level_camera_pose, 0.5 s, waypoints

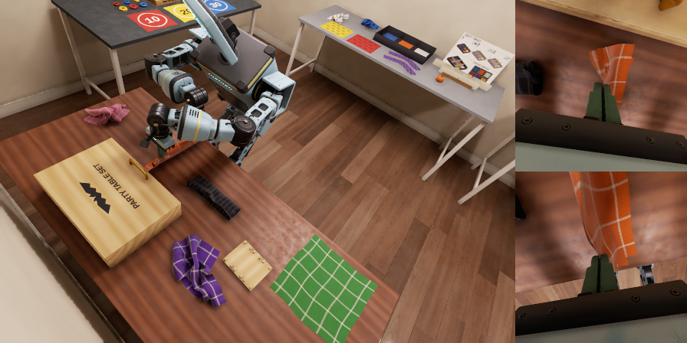R -118 902 912, -2 100 2, -76 -3 65, 2. L -232 900 774, -3 100 2, -77 -4 64, 2. Base. Camera 1005, 15 76 63, 98 -19 0
R471726478498600502424497565002 L442725443497600502423496564002 B500500500

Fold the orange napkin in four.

R461711486492599507425489565000 L432711452492599507424489564000
